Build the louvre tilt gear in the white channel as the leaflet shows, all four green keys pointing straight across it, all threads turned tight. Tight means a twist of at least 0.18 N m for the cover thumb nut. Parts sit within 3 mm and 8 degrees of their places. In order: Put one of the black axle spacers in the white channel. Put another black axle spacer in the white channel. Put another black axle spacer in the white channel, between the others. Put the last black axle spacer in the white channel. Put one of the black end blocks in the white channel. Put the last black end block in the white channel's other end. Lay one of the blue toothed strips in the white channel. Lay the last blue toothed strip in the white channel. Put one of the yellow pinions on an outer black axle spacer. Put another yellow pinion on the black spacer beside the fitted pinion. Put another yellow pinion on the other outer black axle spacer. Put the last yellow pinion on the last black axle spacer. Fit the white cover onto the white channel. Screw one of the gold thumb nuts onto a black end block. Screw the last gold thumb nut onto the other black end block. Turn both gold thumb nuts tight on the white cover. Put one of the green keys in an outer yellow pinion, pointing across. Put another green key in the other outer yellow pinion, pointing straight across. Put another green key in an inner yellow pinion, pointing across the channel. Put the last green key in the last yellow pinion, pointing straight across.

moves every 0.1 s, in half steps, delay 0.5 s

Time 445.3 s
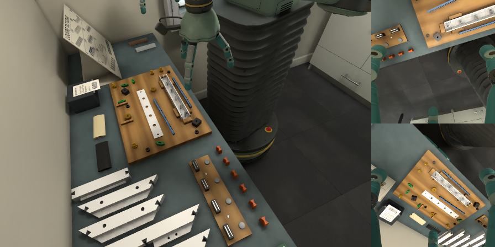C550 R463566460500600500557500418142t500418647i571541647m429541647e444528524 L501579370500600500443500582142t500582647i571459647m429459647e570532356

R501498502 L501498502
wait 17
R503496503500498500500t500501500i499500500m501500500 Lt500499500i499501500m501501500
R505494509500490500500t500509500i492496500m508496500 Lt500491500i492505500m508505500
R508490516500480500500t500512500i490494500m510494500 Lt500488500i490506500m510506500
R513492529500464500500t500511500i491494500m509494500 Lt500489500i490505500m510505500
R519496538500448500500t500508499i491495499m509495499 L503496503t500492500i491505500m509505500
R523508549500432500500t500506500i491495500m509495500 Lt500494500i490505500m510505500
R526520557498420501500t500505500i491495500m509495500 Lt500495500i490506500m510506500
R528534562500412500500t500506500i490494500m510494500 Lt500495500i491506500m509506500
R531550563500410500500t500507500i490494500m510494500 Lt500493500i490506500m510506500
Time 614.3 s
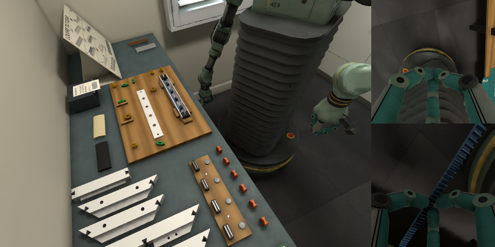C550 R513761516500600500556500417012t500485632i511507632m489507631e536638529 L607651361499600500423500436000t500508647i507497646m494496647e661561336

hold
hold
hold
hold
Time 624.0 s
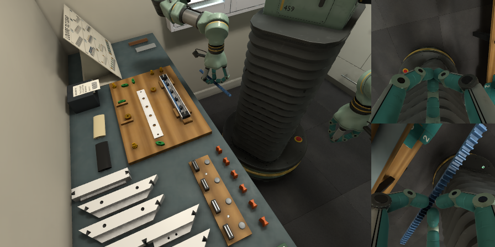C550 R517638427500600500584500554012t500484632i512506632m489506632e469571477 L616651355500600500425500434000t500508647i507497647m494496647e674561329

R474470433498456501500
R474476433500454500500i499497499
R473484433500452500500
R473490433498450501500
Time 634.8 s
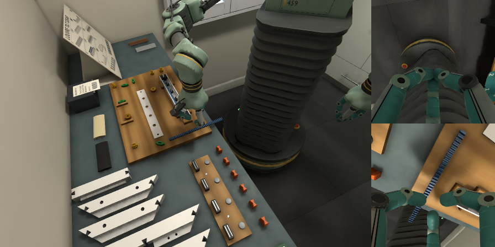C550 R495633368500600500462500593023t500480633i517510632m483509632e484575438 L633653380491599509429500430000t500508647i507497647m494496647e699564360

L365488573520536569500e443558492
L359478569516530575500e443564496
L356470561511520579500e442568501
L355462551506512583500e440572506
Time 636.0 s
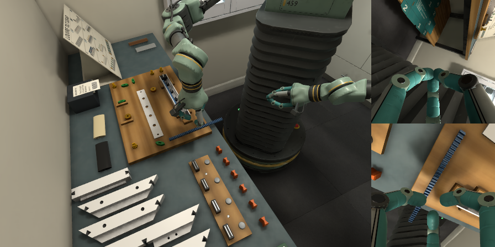C550 R495633369500600500462500593023t500480633i517510632m483509632e484575438 L575649408429551548431436467000t500508647i507497647m494496647e674589357

L438494451471446530500e456568547
L451504450470444522500e458564548
L463510452471446513500e462558547
L474516454472448506500e467552547
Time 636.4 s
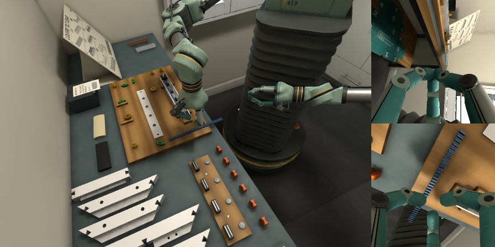C550 R495633369500600500462500593023t500480633i517510632m483509632e484575439 L552641406407519532470410467000t500508647i507497647m494496647e665601361

L482520460477452500500e470544544
L491520465480458497500e474538540
L496520472481464494500e477532535
L500518477485470493500e481528529
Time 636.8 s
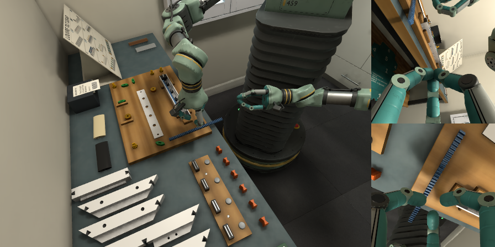C550 R495633369500600500462500593023t500480633i517510632m483509632e484575438 L540639397400502502497403477000t500508647i507497647m494496647e658612368

L502516482487476494500e485520523
L502512489492482495500
hold
hold
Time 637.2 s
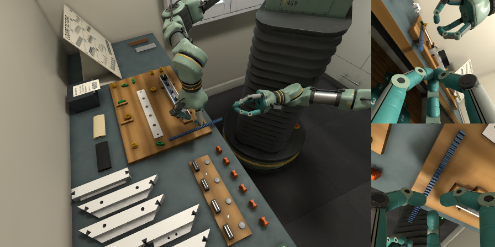C550 R494633369500600500462500593023t500480633i517510632m483509632e484575438 L536642390403499476504401491000t500508647i507497647m494496647e653620375

hold
hold
hold
hold
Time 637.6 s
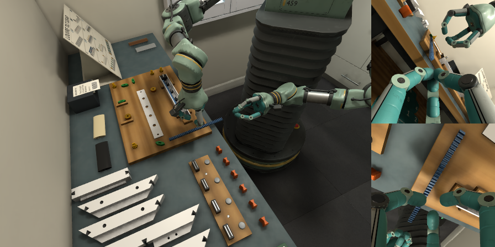C550 R495633369500600500462500593023t500480633i517510632m483509632e484575438 L536646386408500462501400499000t500508647i507497647m494496647e651624380

L503498501
L503498503
hold
hold
L503496501
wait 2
L495496498i497502497m504502497
L487498494t500502499i502499499m498499499
L479498491t500509500i510494500m490495500
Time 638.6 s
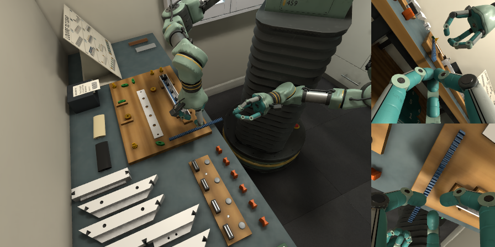C550 R495633369500600500462500593023t500480633i517510632m483509632e484575438 L536646386408500460500400500000t500508647i507497647m494496647e651624380

L473498487t500513500i514493500m486493500
L471498485499498498500i511493501
L469496486m493496500
L474496488m498498500
L479496491498500501500i500499500
L487498494i499500500
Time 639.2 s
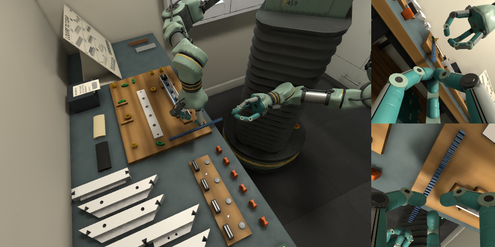C550 R495633369500600500462500593023t500480633i517510632m483509632e484575438 L535646385408500460500400500005t500511646i510496646m492495646e649624380

L492498497
L496496500m500501500
hold
Li499500500m501501500
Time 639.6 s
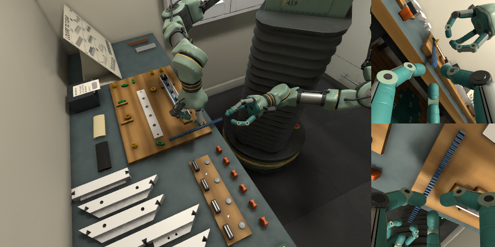C550 R494633369500600500462500593023t500480633i517510632m483509632e484575438 L530646383409500459500400500028t500521646i520489647m481489646e645624380

hold
hold
L495498498
L485498493
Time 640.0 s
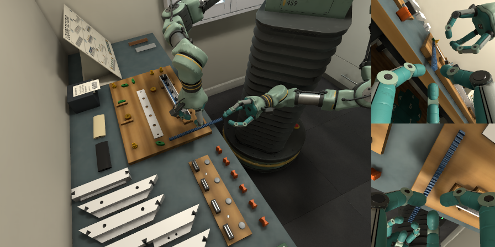C550 R494633369500600500462500593023t500480633i517510632m483509632e484575438 L528646381409500459500400501028t500521646i519489647m481489646e643623380

L477498490
L472498487
L472498487
L472496487
L477496490
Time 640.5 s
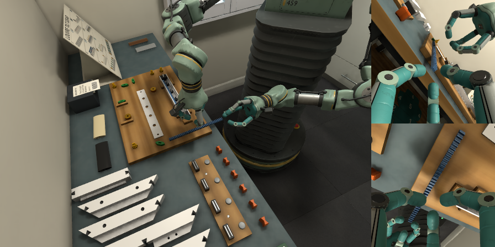C550 R494633369500600500462500593023t500480633i517510632m483509632e484575439 L527646381409500459500400501027t500521646i519489647m482490646e643623380

L483496494
L490498495
hold
hold
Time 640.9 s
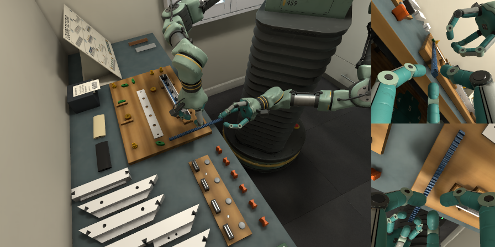C550 R494633369500600500462500593023t500480633i517510632m483509632e484575438 L522646379409500459500400501027t500521646i519489646m482490646e639623380

hold
hold
Lt500495500i496502500m504502500
hold
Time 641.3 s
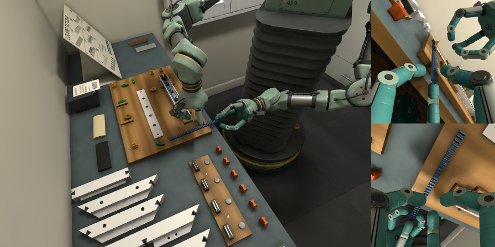C550 R494633369500600500462500593023t500480633i517510632m483509632e484575438 L519646378409500459500400501027t500521646i519489646m482490646e636622381

Lt500495500i496503500m504502500
Lt500495500i496503500m504502500
Lt500495500i496503500m504502500
Lt500495500i495502500m504502500
Lt500495500i495502500m504502500
Lt500500499i495502500m504503500
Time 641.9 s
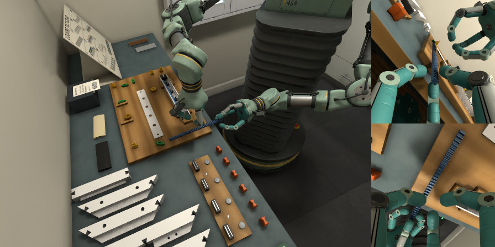C550 R494633369500600500462500593023t500480633i517510632m483509632e484575438 L519646378409500459500400501021t500518647i516490647m484491646e636622381

Lt500498499i498501499m502501499
Lt500495497i494504496m506504496
Lt500493497i493504495m507504495
hold
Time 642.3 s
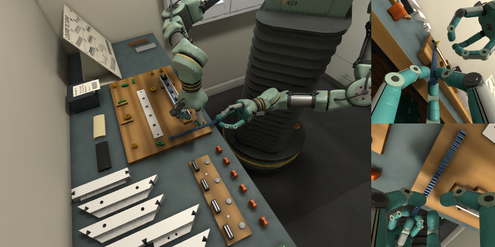C550 R494633369500600500462500593023t500480633i517510632m483509632e484575438 L519646378409500459500400501011t500512647i512493647m488493647e636622381

hold
Lt500496499i496502498m504502498
hold
hold
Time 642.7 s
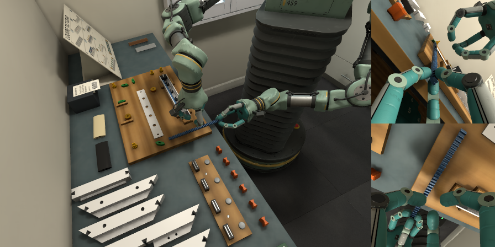C550 R494633369500600500462500593023t500480633i517510632m483509632e484575439 L519646378409500459500400501008t500512647i510494647m489494647e636622381

Lt500496498m505503498
hold
hold
hold
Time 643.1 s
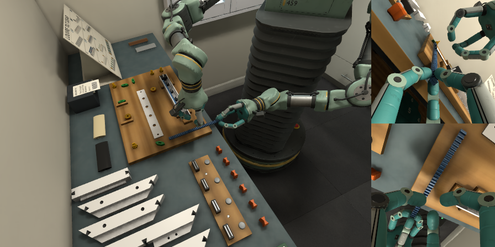C550 R494633369500600500462500593023t500480633i517510632m483509632e484575439 L519646378409500459500400501007t500511647i510495646m489494646e636622381

hold
hold
hold
hold
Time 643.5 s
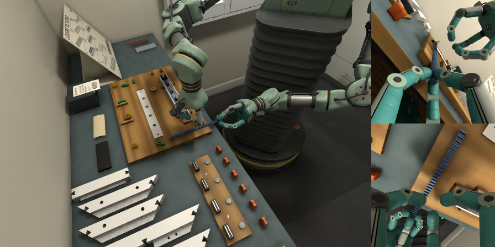C550 R494633369500600500462500593023t500480633i517510632m483509632e484575439 L519646378409500459500400501008t500511647i510494647m489494647e636622381

L503492501510500505500
L503490501523500510500
L503488501546500519500
L503490501564500527500e511514513
L503492501580500536500e514520520
L503494501593500542500e514524527
L503496501598500544500
L503494501601500545500m506504496
L503496501600500543500t500496498i495503497
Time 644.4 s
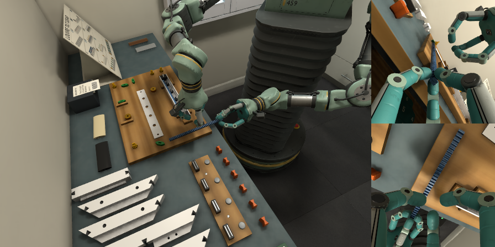C550 R494633369500600500462500593023t500480633i517510632m483509632e484575439 L519645378409500459504401490008t500511647i510494647m489494647e637623381

L503496501595500543500i496503498
L503498501585500538500i495503497
L503498501575500534500t500495498
L503498501559500525500e502514523
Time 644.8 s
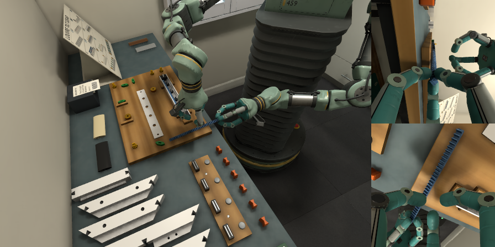C550 R494633369500600500462500593023t500480633i517510632m483509632e484575438 L519645378409500459521415452008t500511647i510494647m489494647e639627385

L503498501544500520500
hold
hold
hold
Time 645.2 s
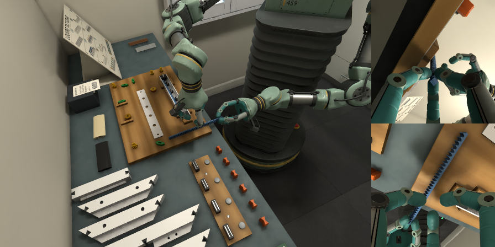C550 R494633369500600500462500593023t500480633i517510632m483509632e484575438 L519645378409500460538464415007t500511647i510494646m489494646e642632392

hold
hold
L502498499
hold
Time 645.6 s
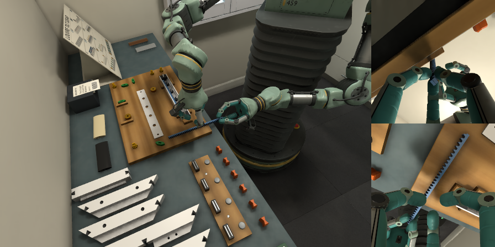C550 R494633369500600500462500593023t500480633i517510632m483509632e484575438 L519645378409500460540494409007t500511647i510494646m489494646e643634395

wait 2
Lt500496498i496503498m505503498
Lt500499499i499501499m502501499
Lt500501500i501500500m499500500
Lt500502500i502499500m498499500
Lt500503500i503498500m497498500
Lt500504500i504498500m496498500
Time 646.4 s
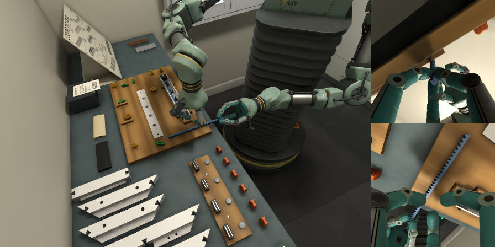C550 R494633369500600500462500593023t500480633i517510632m483509632e484575438 L519645378409500460540496409007t500511647i510494646m489494646e643634396

Lt500507500i505497500m496497500
Lm497498500
Li503498500
hold
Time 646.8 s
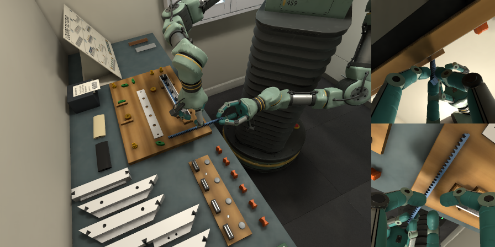C550 R494633369500600500462500593023t500480633i517510632m483509632e484575438 L519645378409500460540496409010t500512647i511494646m488493646e643634396

L503498503
L510498505
L518498508
L531496514
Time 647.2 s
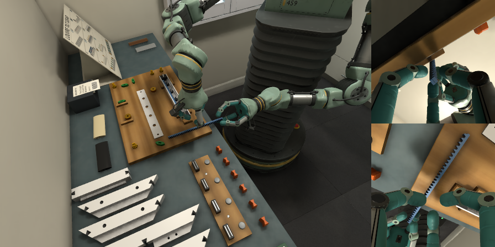C550 R494633369500600500462500593023t500480633i517510632m483509632e484575438 L519645378409500460540496409022t500519647i516491646m484490646e643634396

L543496518
L554496524
L561498526
L559498527e553504505
L552496523e544502504
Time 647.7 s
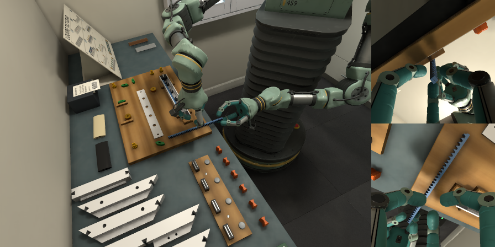C550 R494633369500600500462500593023t500480633i517510632m483509632e484575438 L520645378409500460540496409024t500520647i517490646m483490646e643634396

L536496516e530500501
Le515500501
hold
hold
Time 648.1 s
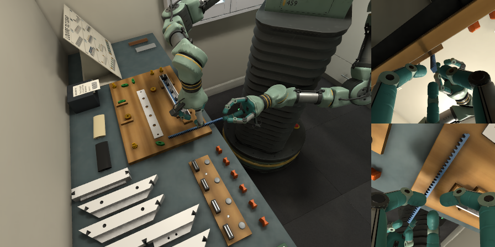C550 R494633369500600500462500593023t500480633i517510632m483509632e484575438 L527645381409500460540496409024t500520647i517490646m483490646e651635397

L503498501
hold
R503500501
R503516501500502500500
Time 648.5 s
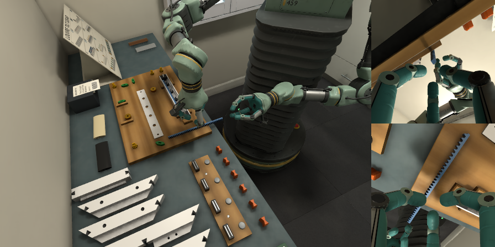C550 R495633369500600500462500593023t500480633i517510632m483509632e484575438 L534645384409500460540496409024t500520647i517490646m483490646e657636398

R501536504500504500500
R501550504
R501556504
R503550501
R503540501
R503526501
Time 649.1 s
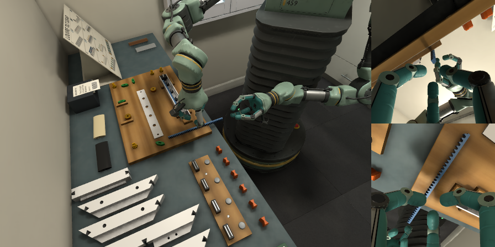C550 R495633369500600500462500593023t500480633i517510632m483509632e484576438 L534645384409500460540496409024t500520647i517490646m483490646e657636398

R503516501
hold
hold
hold
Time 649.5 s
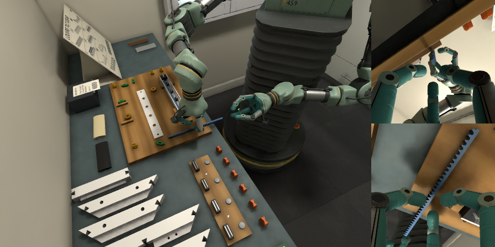C550 R494642369501600500464500593023t500480633i517510632m483509632e486581439 L534645384409500460540496409024t500520647i517490646m483490646e657636398

hold
hold
hold
R504496500
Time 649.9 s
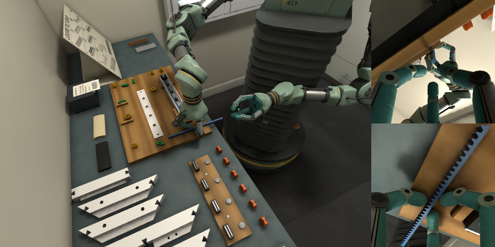C550 R495646369500600500464500593023t500480633i517510632m483509632e486583439 L534645384409500460540496409024t500520647i517490646m483490646e657636398

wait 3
R503498501t500505500i497498500m504498500
Ri496498500
R501500504t500505500i496498500m504498500
Rt500504500i496498500m504498500
Rt500499500i496498500m504497500
Ri496497500m500499500
R503498501t500502498i499499498m502499498
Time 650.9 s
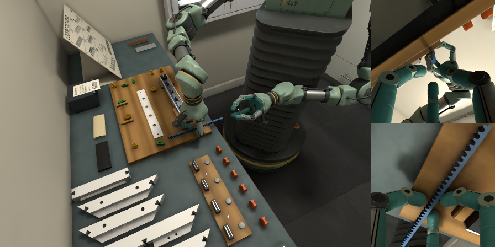C550 R495646369500600500464500593023t500481633i517510632m483509632e487583439 L534645384409500460540496409024t500520647i517490646m483490646e657636398

Rt500505497i498498497m503498497
hold
R503494501m503497498
R501480504500502500500t500503499
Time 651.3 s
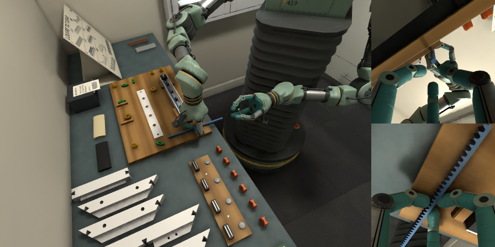C550 R495647369500600500464500593013t500486633i513508633m488508633e486584439 L534645384409500460540496409024t500520647i517490646m483490646e657636398

R499466509500508500500
R491452527501524502500m501497499
R484448547501542502500
R474450568500560500500
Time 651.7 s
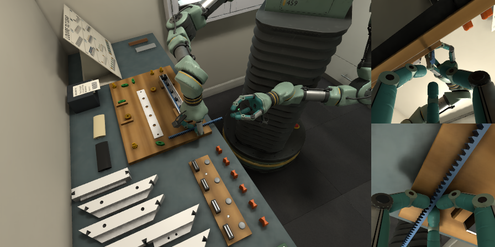C550 R495647369500600500464500593010t500486632i511507631m490507632e487584439 L534645384409500460540496409024t500520647i517490646m483490646e657636398

R471456582500574500500
R468466589500582500500
R467472594500586500500
R467478594500586500500
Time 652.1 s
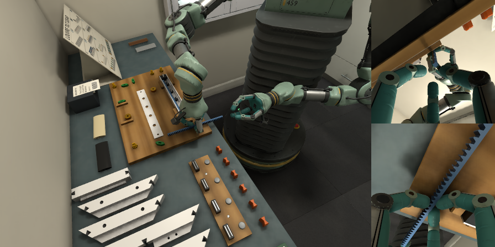C550 R494643370500600500468500595010t500486632i510507631m490507632e485581440 L534645384409500460540496409024t500520647i517490646m483490646e657636398

R467484594500586500500t500504498i499497499m501496498
R467490594502586499500
R467494592502586499500
R468498589499584498500
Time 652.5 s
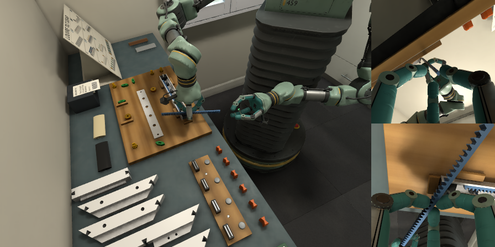C550 R490636381500600500503500600010t500486632i510507631m490507632e477576451 L534645384409500460540496409024t500520647i517490646m483490646e657636398

R468502585500580500500
R473508576500570500500
R477512564500560500500
R485518546502544499500
